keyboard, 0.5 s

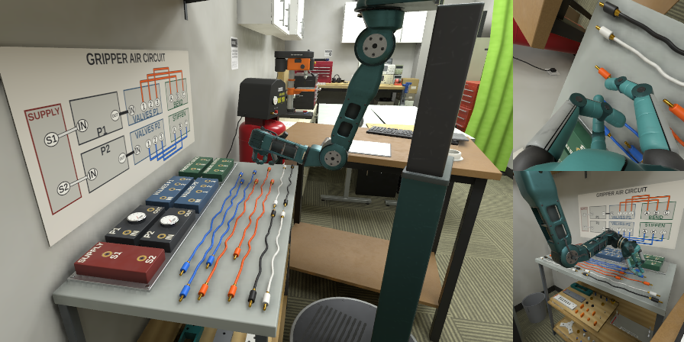R 44 427 1237, 10 80 59, -15 60 -79, 30, tips 0 29 106, 18 10 152, -18 10 152. Base. Camera 1350, 0 36 93, 100 0 0

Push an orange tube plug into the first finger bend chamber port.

> d12 f30 w9 k1 q1 j7 x1
